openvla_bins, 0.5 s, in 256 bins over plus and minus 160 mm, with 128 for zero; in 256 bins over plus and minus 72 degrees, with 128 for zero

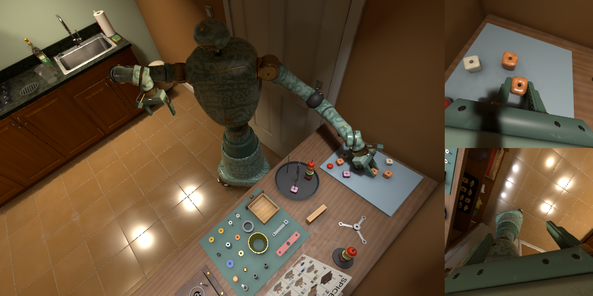R -287 -168 1063, 19 57 80, -97 -3 24, 110. L 742 115 1101, 62 76 21, -69 65 -31, 31. Base. Camera 1980, -19 -57 -80

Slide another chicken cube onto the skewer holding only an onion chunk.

128 128 128 128 128 128 255 118 115 108 128 128 127 66 128 128 128
